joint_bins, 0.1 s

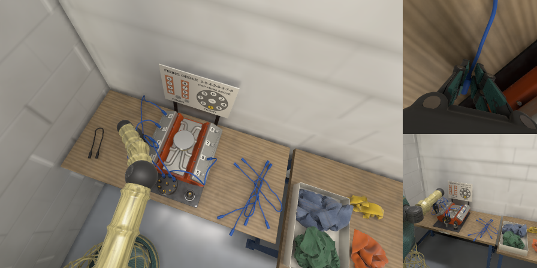R joints 90 3 43 60 104 56 30, 901 -15 43, 10 -19 -98, 41 -88 22, 16. Torso joints 816. Base. Camera 480 -428 1303, 40 3 -91, 20 -98 6

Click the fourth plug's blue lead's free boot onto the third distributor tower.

131 122 128 126 128 134 131 1 128 128 128 128
